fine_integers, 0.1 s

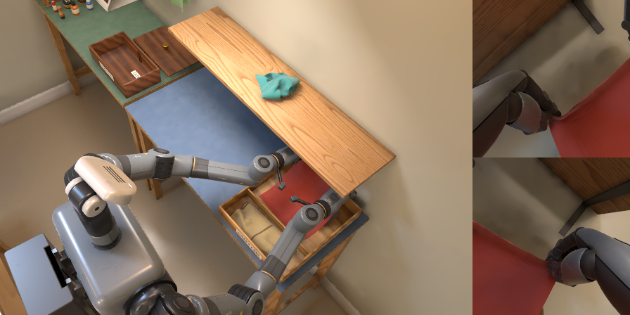R 813 -109 1001, 65 3 -76, 76 4 65, 0, tips 17 58 118, 25 67 124, 6 69 124, -14 63 120. L 802 84 1006, 66 1 -75, -75 -1 -66, 0, tips 12 -51 119, 24 -49 124, 6 -66 122, -13 -54 121. Base. Camera 42 -456 2259, 36 44 -82, 82 -57 5
81334,-10945,100115,17617,18640,6871,0,1713,5826,11808,2539,6743,12400,560,6852,12375,-1404,6319,12043,80241,8355,100627,-18111,17960,-6699,0,1153,-5094,11932,2360,-4861,12434,560,-6568,12236,-1318,-5386,12088,0,0,0

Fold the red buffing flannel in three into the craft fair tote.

81323,-10979,100142,17625,18633,6868,0,2146,7399,10840,2440,5251,11906,560,6157,12154,-1399,6152,11990,80249,8383,100645,-18119,17950,-6694,0,2014,-7023,10930,2187,-2967,11531,560,-6399,12138,-1336,-5379,12090,1,0,3
